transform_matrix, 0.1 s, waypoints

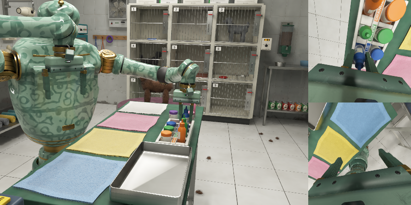R 453 -131 237, 0 0 -100, 0 -100 0, 110. L 557 354 86, 1 -1 -100, -81 -58 0, 31. Base. Camera 1302 -501 430, -72 65 -24, 66 75 3
right matrix: 1.000 0.000 -0.002 0.453 0.000 -1.000 0.000 -0.131 -0.002 0.000 -1.000 0.237; gripper: 0.110
left matrix: 0.582 -0.813 0.012 0.557 -0.813 -0.582 -0.014 0.354 0.018 -0.001 -1.000 0.086; gripper: 0.031
base: 0.000 0.000 0.000

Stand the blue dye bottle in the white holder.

right matrix: 1.000 0.000 -0.001 0.453 0.000 -1.000 0.000 -0.131 -0.001 0.000 -1.000 0.237
left matrix: 0.581 -0.814 0.010 0.557 -0.814 -0.582 -0.004 0.354 0.009 -0.006 -1.000 0.084; gripper: 0.029
